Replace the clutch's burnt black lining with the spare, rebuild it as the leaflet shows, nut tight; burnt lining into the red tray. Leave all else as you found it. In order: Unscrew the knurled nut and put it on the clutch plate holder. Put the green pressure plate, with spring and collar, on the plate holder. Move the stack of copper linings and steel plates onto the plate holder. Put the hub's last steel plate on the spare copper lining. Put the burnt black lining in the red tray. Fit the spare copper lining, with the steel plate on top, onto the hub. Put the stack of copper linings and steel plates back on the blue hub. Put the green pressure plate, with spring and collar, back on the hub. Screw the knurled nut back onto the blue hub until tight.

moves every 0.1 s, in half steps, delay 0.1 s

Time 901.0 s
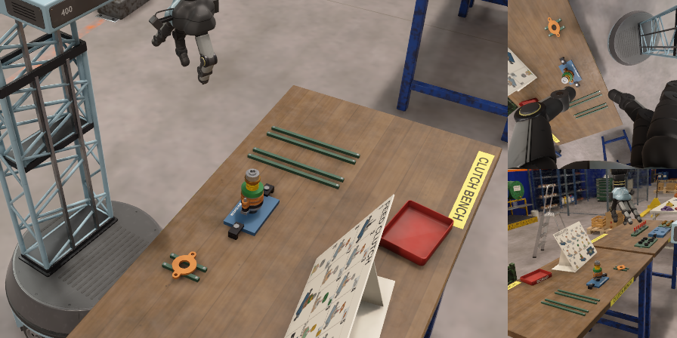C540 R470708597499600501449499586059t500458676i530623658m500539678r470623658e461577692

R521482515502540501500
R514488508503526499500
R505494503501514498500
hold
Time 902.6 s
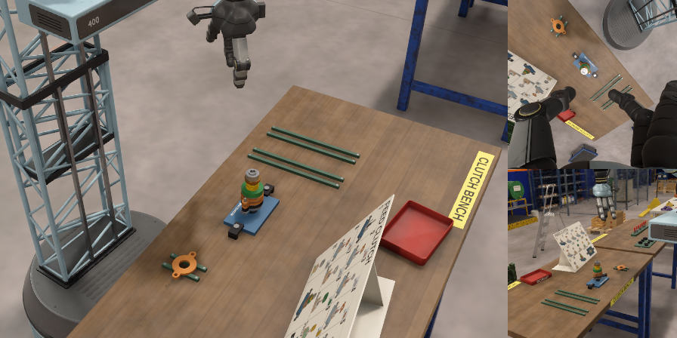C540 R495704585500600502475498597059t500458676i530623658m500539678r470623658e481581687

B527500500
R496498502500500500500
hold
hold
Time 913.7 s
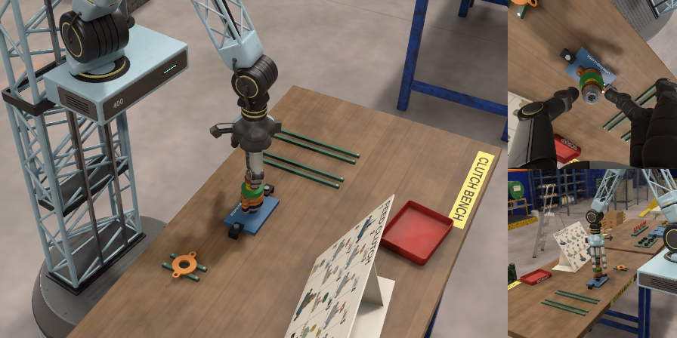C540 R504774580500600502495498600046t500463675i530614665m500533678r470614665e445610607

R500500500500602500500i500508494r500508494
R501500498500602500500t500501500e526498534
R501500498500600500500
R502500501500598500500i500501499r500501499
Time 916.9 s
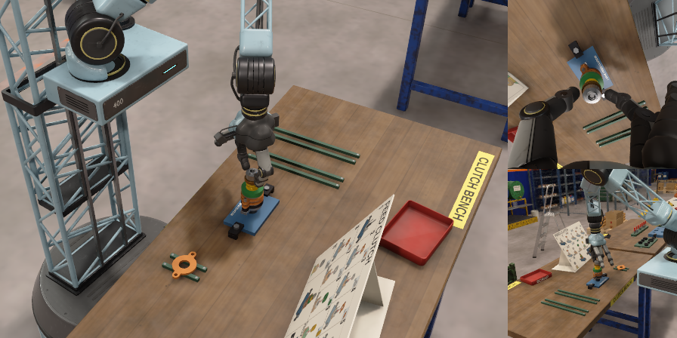C540 R504774580499600502458498591044t500465676i530624657m500532678r470624657e495638673

R499500497500528500500
R500500500500508500500
hold
hold
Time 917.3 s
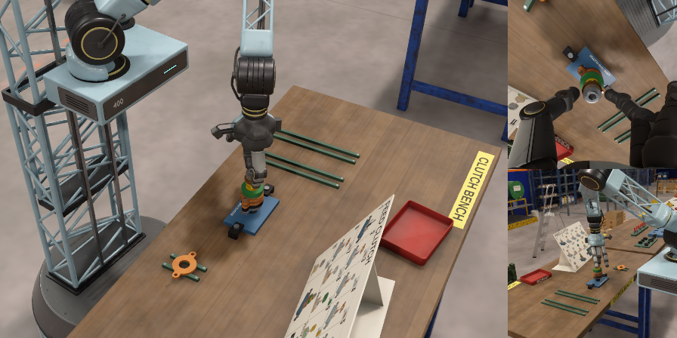C540 R504774580499600502476498597044t500465676i530624657m500532678r470624657e498643676

R500500500500498500500t500503500m500498501
Rt500505500m500496501
Rt500505500m500495500
Rt500505500m500494500
Rt500505500m500494500
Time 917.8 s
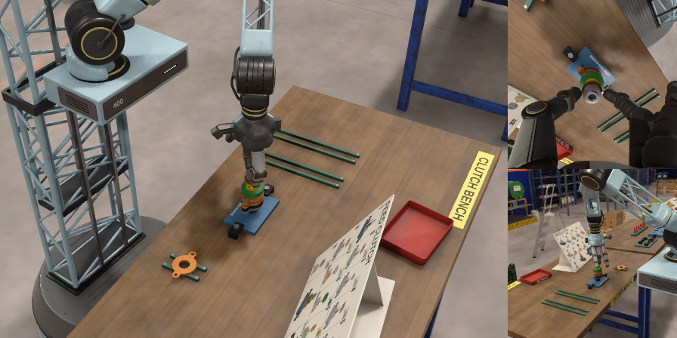C540 R504774580499600502475498597037t500469676i530624657m500529678r470624657e497642676

R500500500500496500500t500505500m500495500
R500500500500478500500t500501499m500498499
R498500499500456500500t500505498i500498502m500492497r500498502
R498500499500434500500t500509497i500493506m500486495r500493506
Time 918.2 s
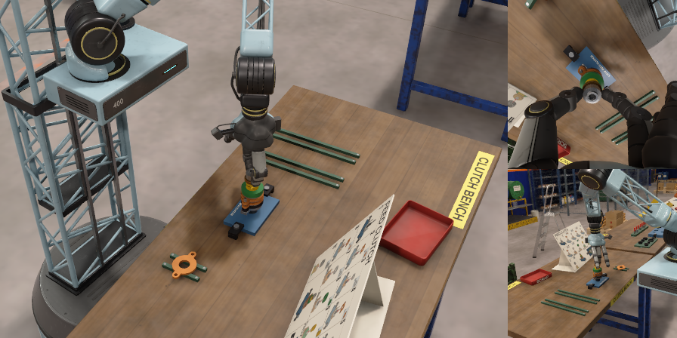C540 R504774580499600502468498595031t500472676i530624657m500526679r470624657e497641675

R498500499500418500500t500511497i500493506m500484495r500493506e476464474
R498498499500410500500i500492506m500485495r500492506
R498498499500406500500i500492506m500485495r500492506
R498500499500406500500i500492506r500492506e469462466
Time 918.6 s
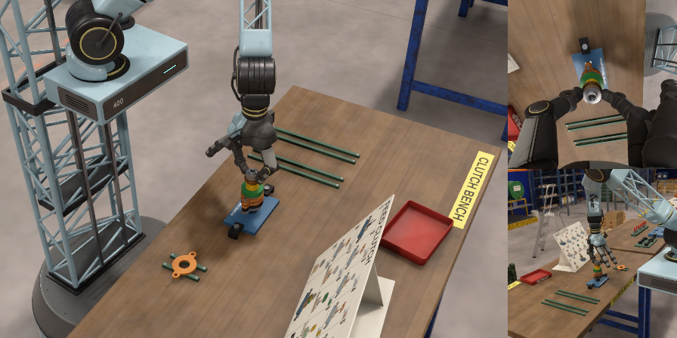C540 R504774580499600501422498562028t500473676i530617663m500524678r470617663e492634669

R498500499500406500500i500492505r500492505
R498498499499406502500i500492505r500492505
R499498497499406502500i500492505r500492505
R499500497502404501500i500492505r500492505
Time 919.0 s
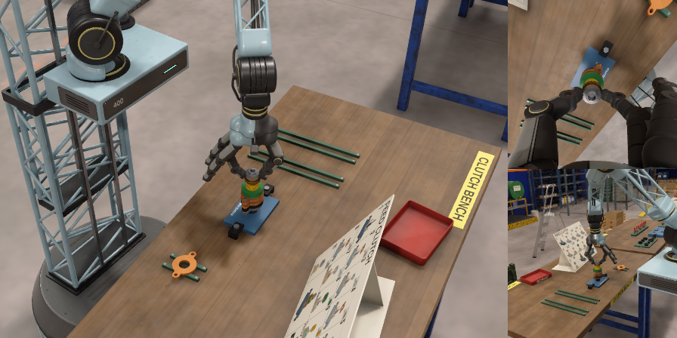C540 R504774580498600500400498495028t500473676i530607670m500523678r470607670e484625661

R499500497502402501500i500493504r500493504e465470456
R499500497500402500500
R499500497500402500500
R499500497500402500500
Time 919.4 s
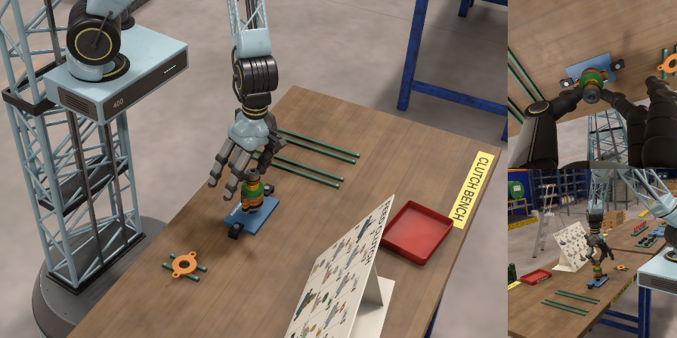C540 R504774580499600499423498436027t500472676i530599675m500523677r470599675e477619652

R499500497500402500500
R499500497500402500500e473484463
R499500497500402500500
R501500498499404502500
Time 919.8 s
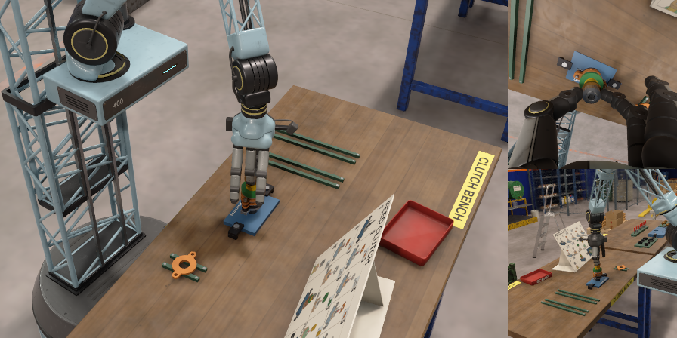C540 R504774580500600498496498400027t500472676i530598675m500523677r470598675e469614643

R499502497500404500500
R501502498500402500500
R501500498500402500500
R501502498500402500500
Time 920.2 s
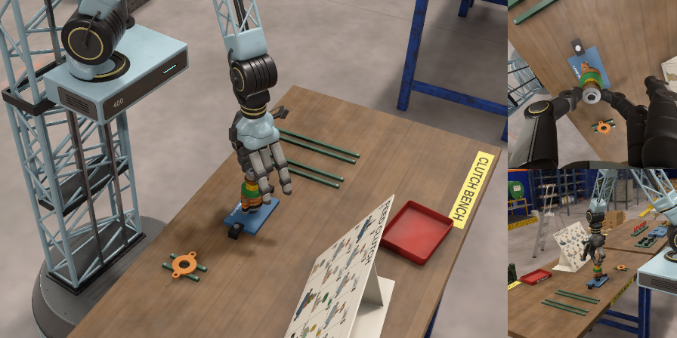C540 R504774580501600499557498418027t500472676i530598675m500523677r470598675e463611634

R501502498502402501500
R501502498502402501500
R501502498500402500500e481496470
R500502500500402500500
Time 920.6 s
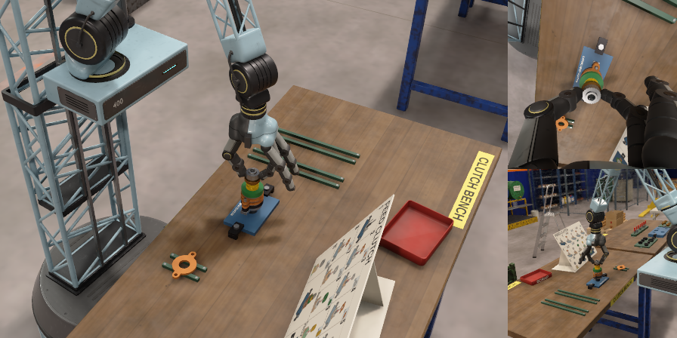C540 R505774580501600500598499479027t500472676i530598675m500523677r470598675e457609626

R500502500500402500500
R501502498500402500500
R500502500502402501500
R500502500502400501500
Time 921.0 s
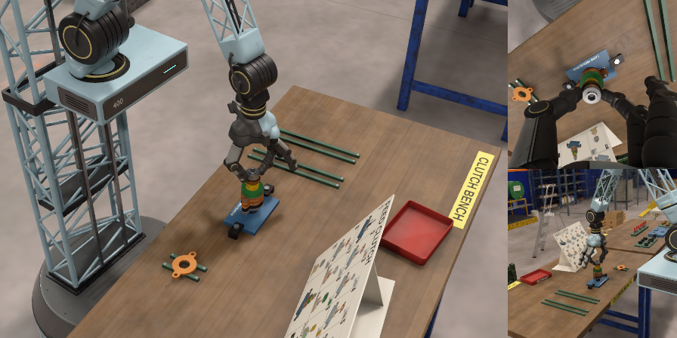C540 R504773580501600500581499559027t500472676i530598675m500523677r470598675e453609620

R500502500502398501500
R500502500501398498500e483502469
R500502500501398498500
R500502500500398500500
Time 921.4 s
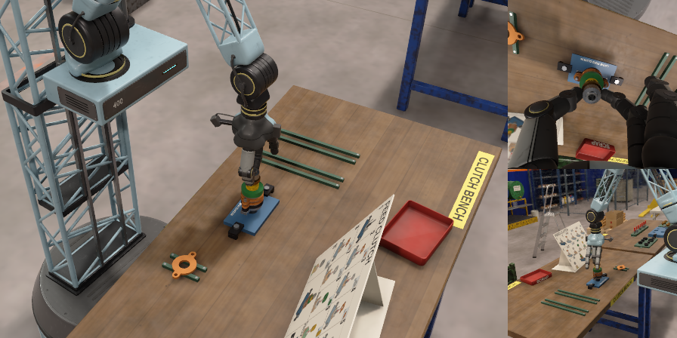C540 R504773580500600502517498598027t500472676i530598675m500523677r470598675e448609613

R500502500502398501500
R500502500502396501500
R500502500500402500500
R500502500500418500500
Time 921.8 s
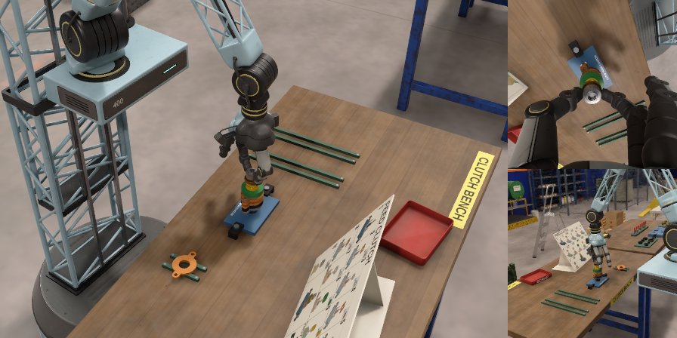C540 R504773580499600501443498582027t500473676i530598675m500523678r470598675e444610605

R500502500500440500500e493506484
R500502500500470500500
R501502503500492500500
hold
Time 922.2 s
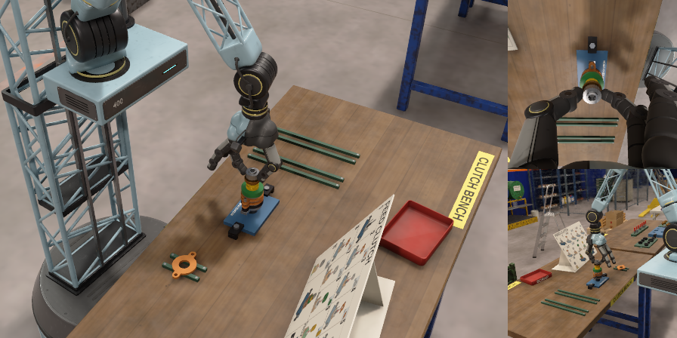C540 R504773580499600500412499548027t500473676i530598675m500524678r470598675e441610602

R500502500
R500500500500500500500
hold
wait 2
R500502500500502500500t500508498i500499500m500490497r500499500
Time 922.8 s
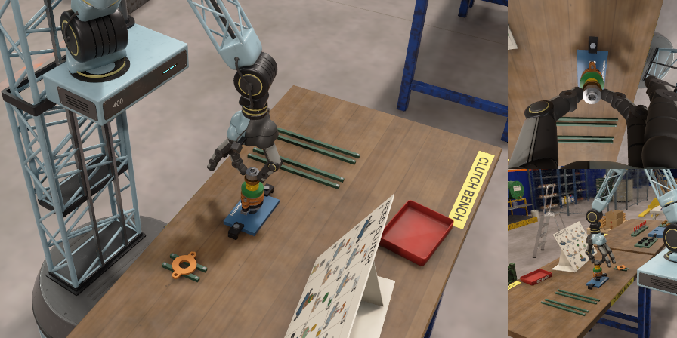C540 R504773580499600500412499548027t500473676i530598675m500524678r470598675e441610602

Rt500502499m500497499e497504489
Rt500499500i500501500m500501500r500501500
R500502500502504501500i500501500r500501500
R501502503502522501500t500499500e499502497
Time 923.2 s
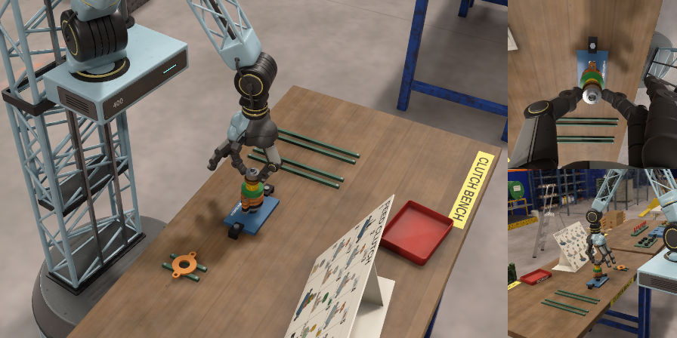C540 R504773580499600501413498549030t500472676i530599675m500525678r470599675e441610601

R499502502500546500500t500499500m500501500
R500500500500572500500t500496500m500503500
R502500501500592500500t500493500i500510494m500507500r500510494
R502500501500602500500i500515491m500506500r500515491
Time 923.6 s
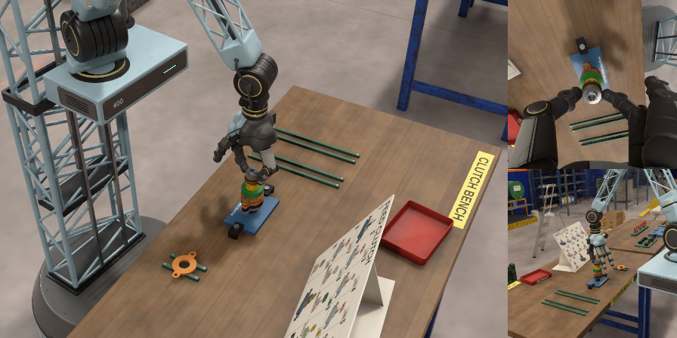C540 R504773580499600502440498580035t500469676i530599675m500528678r470599675e442610602

R500500500500604500500t500497500i500516490r500516490
R500498500500602500500i500514490r500514490
R500498500500602500500i500510492r500510492
R501500498500602500500i500508493r500508493
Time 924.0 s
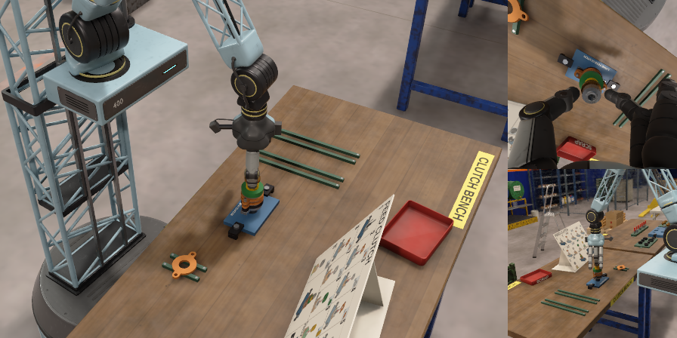C540 R504774580500600502504498600044t500465676i530616664m500532678r470616664e446609609

R501500498500602500500
R501500498499600502500i500503497r500503497
R500500500499598502500e528498540
R500500500500598500500
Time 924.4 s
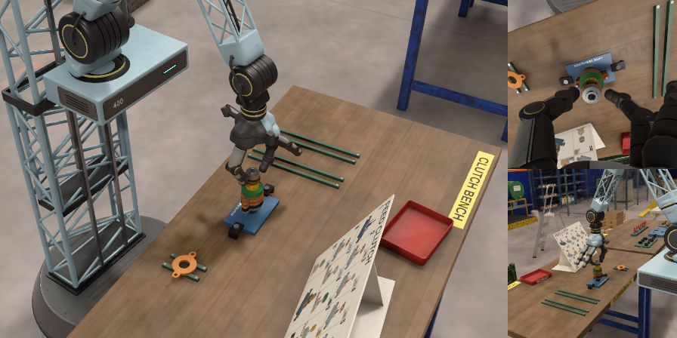C540 R505774580501600501579498561045t500465676i530624658m500533678r470624658e450609615

R500500500500598500500
R498500499500596500500
R498500499500596500500
R500500500499598502500
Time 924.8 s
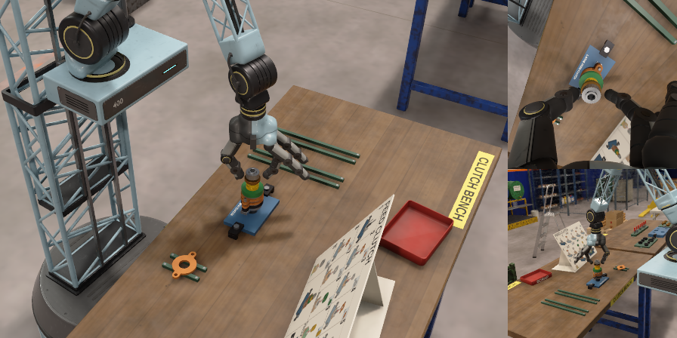C540 R505774580502600501600498492045t500465676i530624657m500533678r470624657e455609622

R498500499499598502500
R500500500498596499500
R498498499498596499500e527508541
R498498499500598500500
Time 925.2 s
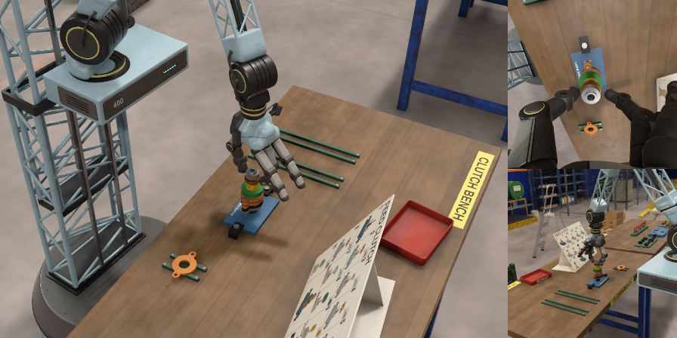C540 R504774579502600499568498426045t500465676i530624657m500533678r470624657e460610630

R500500500500598500500
R498500499500598500500
R498500499500596500500
R500500500499596502500
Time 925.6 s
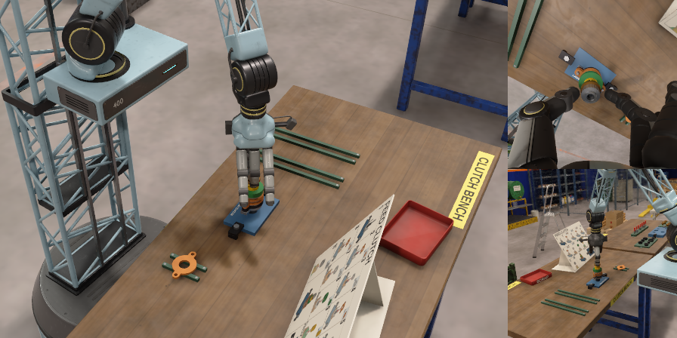C540 R504773579500600499499499400045t500465676i530624657m500533678r470624657e466612638

R499500502499598502500e537520547
R500500500498598499500
R499500502498596499500
R500500500500596500500
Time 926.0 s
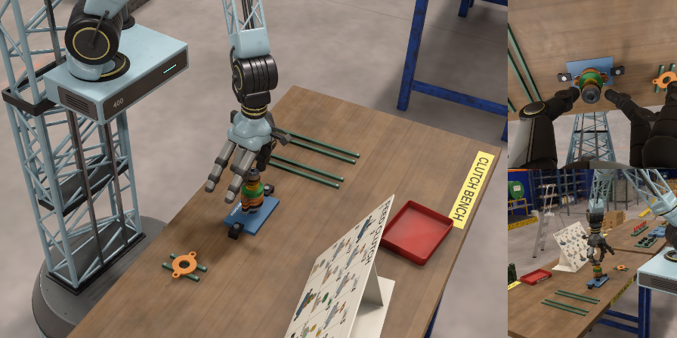C540 R504773579499600499432499427045t500465676i530624657m500533678r470624657e473616647

R500500500500598500500e540532547
R500500500500598500500
R499500502500596500500
R499500502500596500500
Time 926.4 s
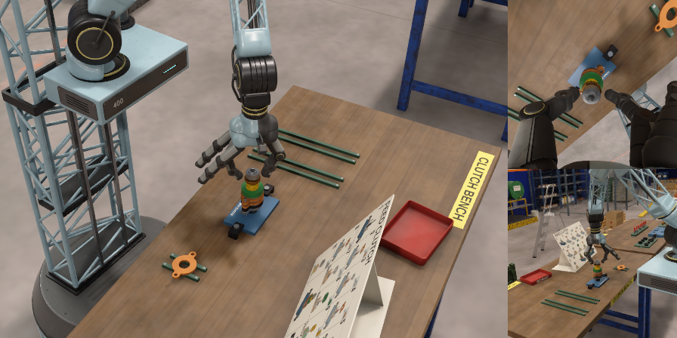C540 R504773580499600500400499492045t500465676i530624657m500533678r470624657e481622657

R500500500500596500500
R502500501500594500500
R500502500500592500500e536542542
R500502500500592500500
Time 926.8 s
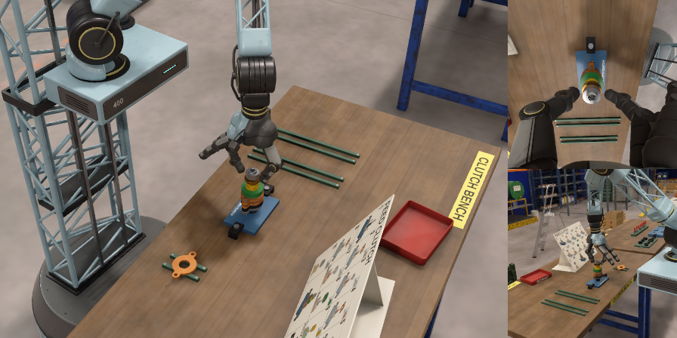C540 R504773580499600502420498560045t500465676i530624657m500533678r470624657e488629665

R502500501500584500500e537550543
R500500500500570500500
R499500502500554500500e522532525
R500500500500528500500
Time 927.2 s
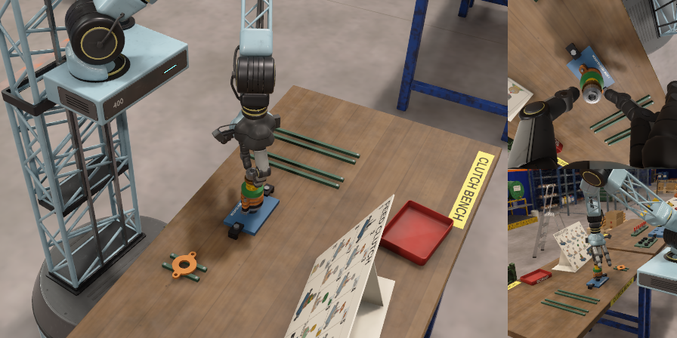C540 R504774580499600502468498595045t500465676i530624657m500533678r470624657e495639674

R500500500500508500500
R500500500
hold
Rt500502500m500498500
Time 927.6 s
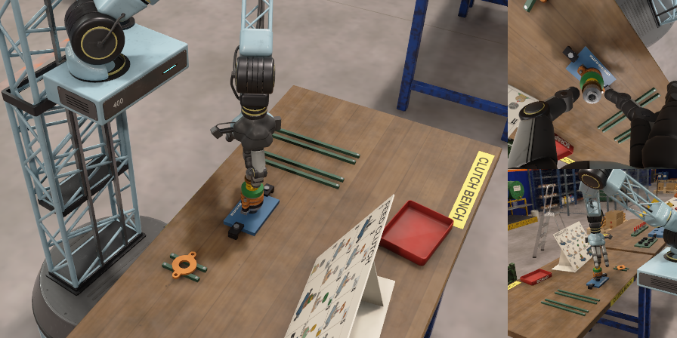C540 R504773580500600502476498597045t500465676i530624657m500533678r470624657e497641676

R500500500500498500500t500505500m500495500
hold
Rt500505500m500495500
Rt500505500m500495500
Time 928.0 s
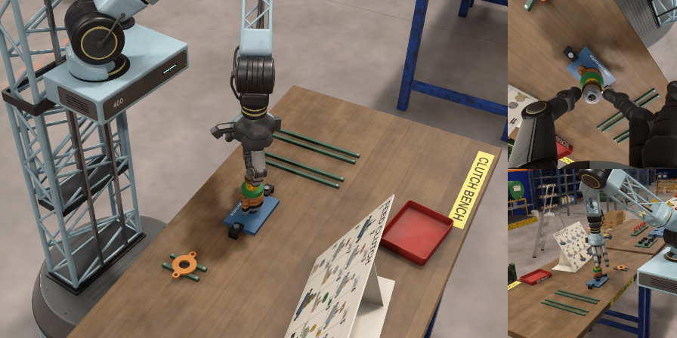C540 R504773580500600502475498597036t500469676i530624657m500528678r470624657e497641675

Rt500505500m500495500
R500500500500492500500t500501500m500499500
R500500500500474500500t500503499i500499501m500495498r500499501
R498500499500452500500t500507497i500494505m500489496r500494505
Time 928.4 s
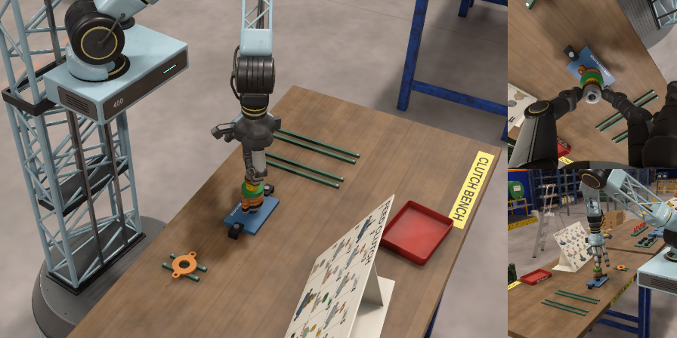C540 R504773580499600502470498595031t500471676i530624657m500526678r470624657e497641675

R498500499500428500500t500511496i500493506m500484494r500493506
R498500499500412500500i500492506m500485495r500492506e472464472
R498498499500406500500i500492506r500492506
R498498499499406502500i500492506r500492506
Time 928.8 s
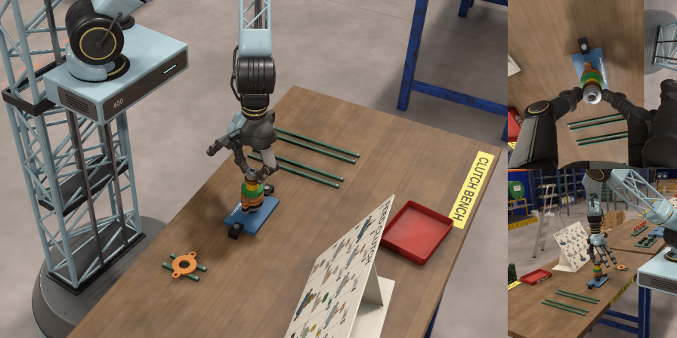C540 R504774580499600501424498564028t500473675i530616663m500524677r470616663e492634670

R498498499499406502500t500510497i500492505r500492505
R498498499500404500500i500492505m500486496r500492505e468462463
R499500497502402501500i500492505r500492505
R499500497500402500500i500492505r500492505
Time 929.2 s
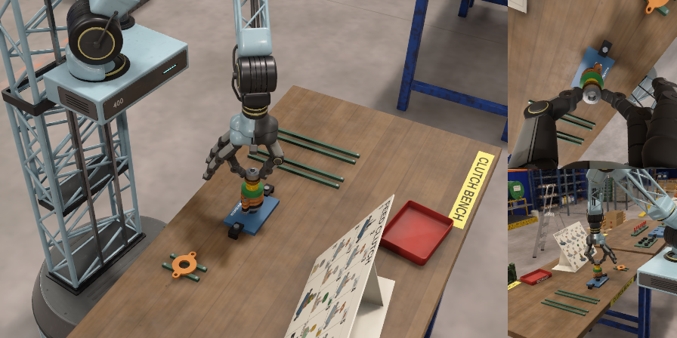C540 R504774580498600500400498497028t500472675i530607670m500523677r470607670e485626662

R498498499500402500500i500492504r500492504
R498498499500402500500i500493503r500493503
R499500497500402500500
R499500497500402500500i500497502r500497502
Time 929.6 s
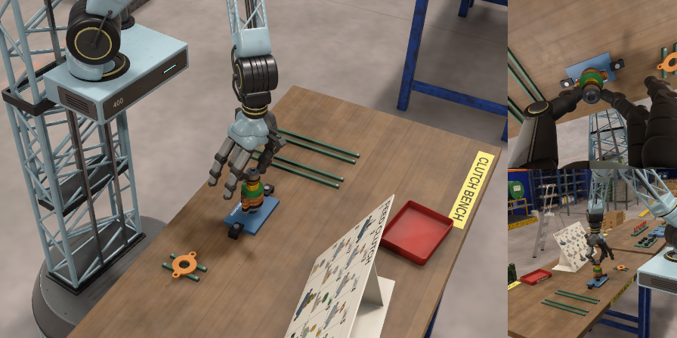C540 R504773580499600499428498430028t500472675i530597675m500523677r470597675e477618653

R499500497500402500500e468482463
R499500497500404500500
R501500498500404500500
R499500497502402501500
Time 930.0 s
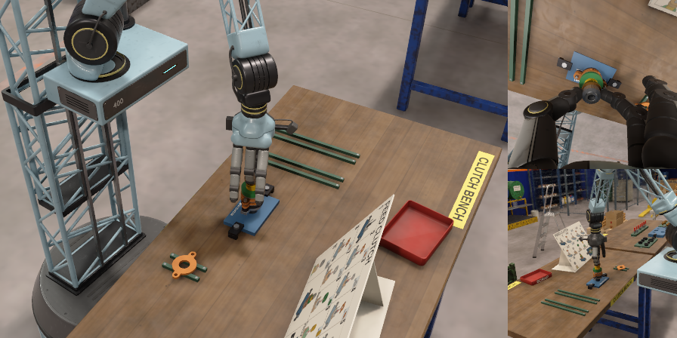C540 R504773580500600498494498400028t500472675i530595676m500523677r470595676e470614644

R499500497501402503500
R501502498500402500500
R501500498500402500500
R499500497500402500500
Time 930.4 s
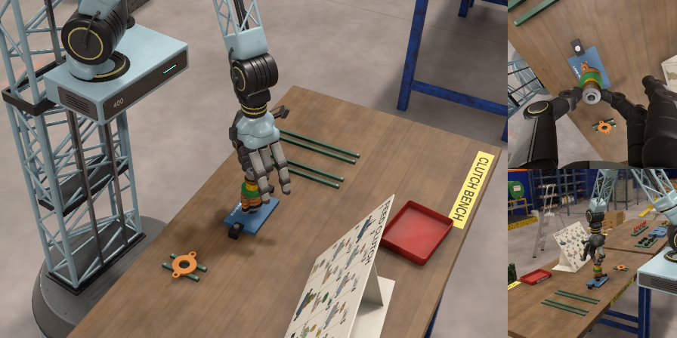C540 R504773580501600499564498423028t500472675i530595677m500523677r470595677e463611635

R501502498500402500500
R501502498500404500500e480496467
R501502498502404501500
R501502498502402501500
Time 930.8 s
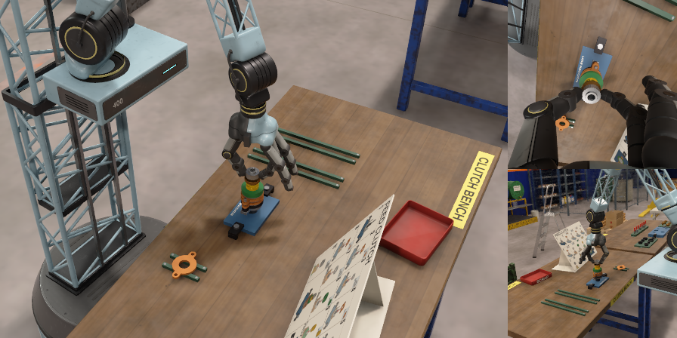C540 R505773580502600499599498486028t500472675i530595677m500523677r470595677e457609627

R501502498500402500500
R500502500500402500500
R500502500502402501500
R501502498502400501500e483502469
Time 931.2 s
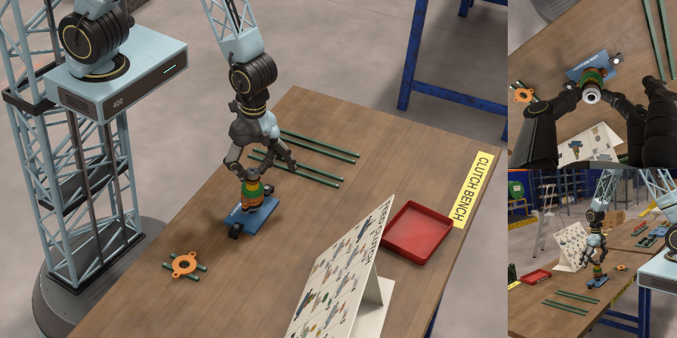C540 R504773580501600501582499557028t500472675i530595677m500523677r470595677e452608620

R500502500500398500500
R500502500500398500500
R501502498502398501500
R501502498502398501500
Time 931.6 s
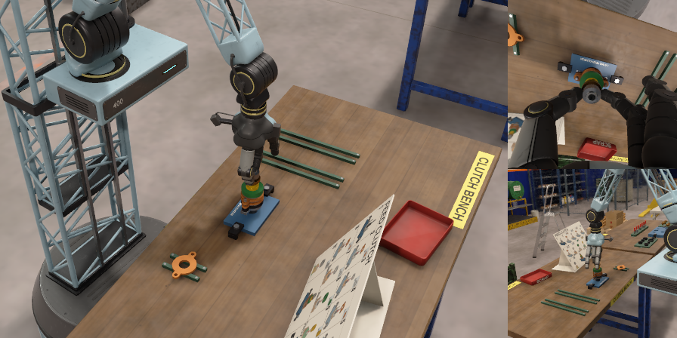C540 R504773580500600501519499598028t500472675i530595677m500523677r470595677e448609614

R500502500500398500500
R500502500500398500500e485504470
R500502500500398500500
R500502500502408501500
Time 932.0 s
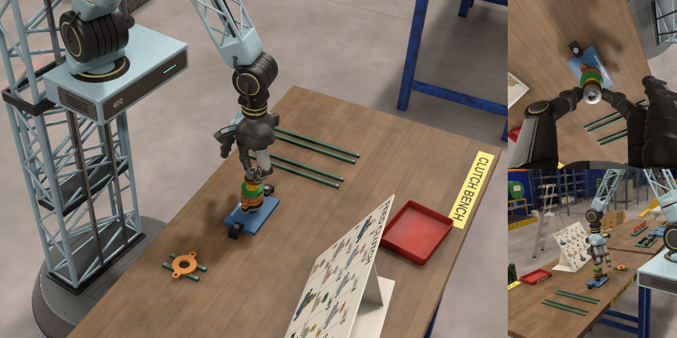C540 R504773580499600501445499583028t500473675i530595677m500524677r470595677e444609607

R500502500502422501500
R500502500500450500500
hold
hold
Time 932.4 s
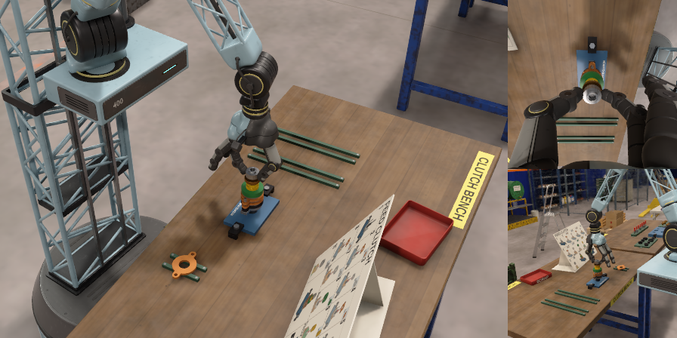C540 R504773580498600501412498548028t500473675i530595677m500524677r470595677e441610601

Rt500509498m500487496
Rt500504499m500494498
Rt500499500m500500501
R500502500501504498500m500501500
R500502500501522498500t500499500e497502494
R499502502500546500500t500499500m500500499
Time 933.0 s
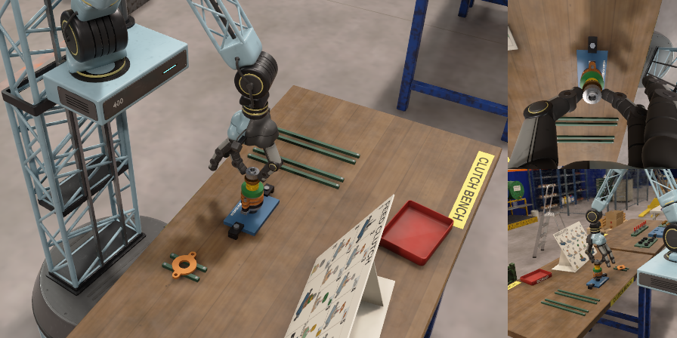C540 R504773580499600501413498549031t500472675i530595677m500526678r470595677e440610601

R500502500500572500500t500498500m500501500
R502500501500592500500t500494500i500505497m500506500r500505497
R502498501500600500500t500494500i500516491m500507500r500516491
R500498500500602500500t500496500i500520488m500505500r500520488
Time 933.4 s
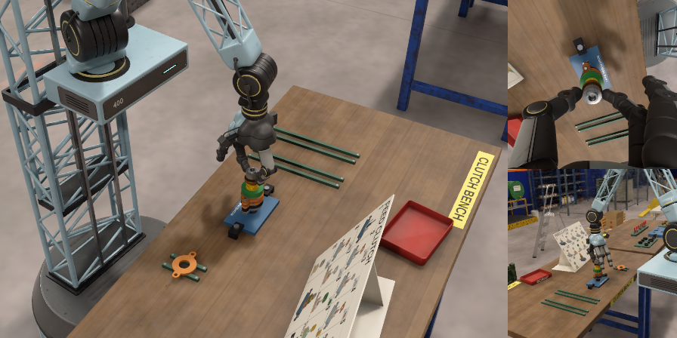C540 R504773580499600502448498585035t500469676i530596676m500528678r470596676e443610604

R500500500500602500500i500516490r500516490
R500500500500602500500i500514489r500514489
R501500498500600500500i500510492r500510492
R501500498500600500500i500507494r500507494
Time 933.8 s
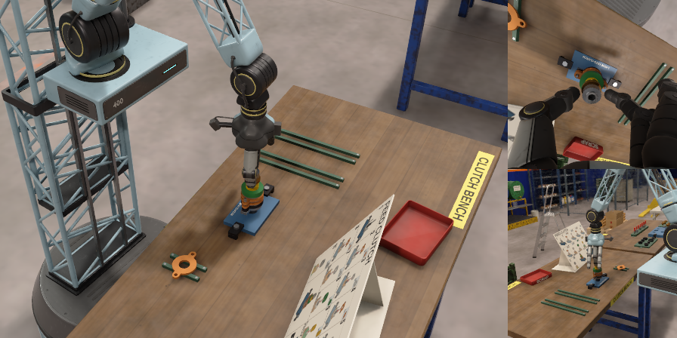C540 R504773580501600502522498597044t500465676i530617663m500532678r470617663e446609610

R500500500500600500500
R500498500500600500500
R500498500500600500500i500501499r500501499
R501500498500598500500e524502538
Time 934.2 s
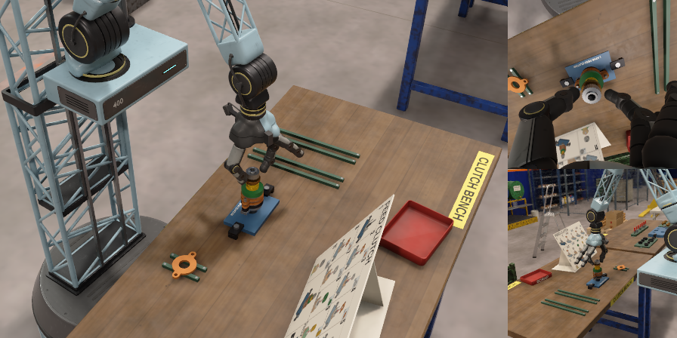C540 R505773580502600501584498555044t500465676i530624657m500532678r470624657e451608617

R499500497500596500500
R500500500500596500500
R498500499500596500500
R498500499500594500500
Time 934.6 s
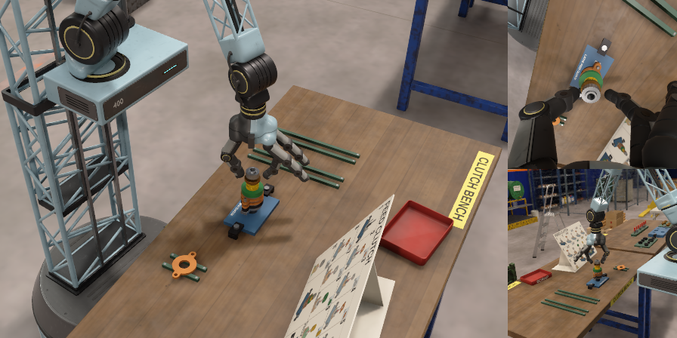C540 R505773579502600500599498484044t500465676i530624657m500532678r470624657e455609624

R498500499500594500500
R497500501500596500500
R500500500500598500500
R500500500500600500500e535512544
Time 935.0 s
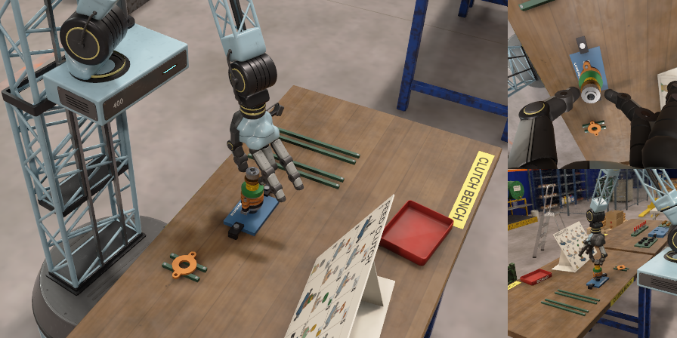C540 R504773579502600499570498428044t500465676i530624657m500532678r470624657e460610631

R498500499499600502500
R499500502499600502500
R500500500498600499500
R498500499500600500500
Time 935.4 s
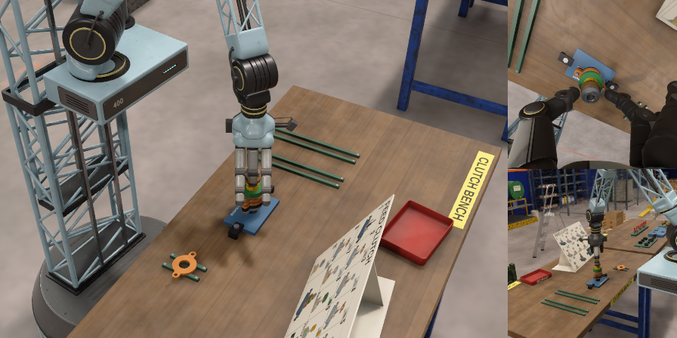C540 R504773579500600499491499400044t500465676i530624657m500532678r470624657e467612641

R498500499500602500500
R500500500500602500500
R499500502498600499500
R499500502500600500500e541530549
